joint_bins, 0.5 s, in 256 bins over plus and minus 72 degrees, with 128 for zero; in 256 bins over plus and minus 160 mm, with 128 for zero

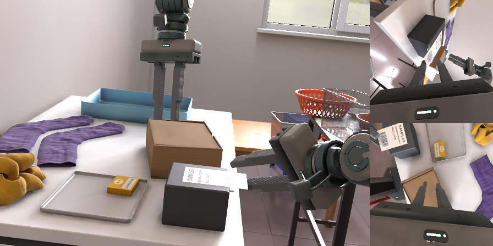R joints 89 21 -123 98 -90 44 6, 557 -40 128, -4 24 -97, 93 -35 -12, 30. L joints -14 57 -42 120 13 -3 132, 388 175 91, 58 -71 -40, 57 0 82, 36. Torso joints 879. Camera 463 954 374, 5 -97 -25, -99 -8 9

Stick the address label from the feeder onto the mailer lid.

128 128 128 128 128 128 128 60 127 128 129 128 128 129 128 0 128
